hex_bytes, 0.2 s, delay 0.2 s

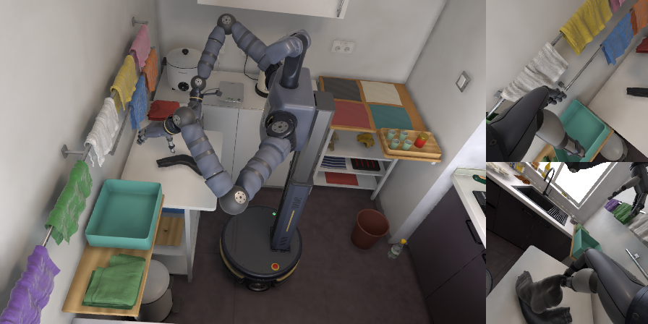R -119 1127 1240, -2 98 -18, -10 -19 -98, 0, tips 13 42 126, 16 54 126, 6 45 63, -10 43 56, -22 42 51. L -227 927 934, -8 100 3, 93 8 -36, 96, tips 15 12 123, 21 -106 124, 4 -106 125, -13 -107 122, -28 -103 103. Base. Camera 1370, 7 73 68, 100 -9 0

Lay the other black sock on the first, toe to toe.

79B7CA828830808802FE6800800800800800800800800800800800800800800800800800800800800800000800800800800800800800800800800800800800800800800800800
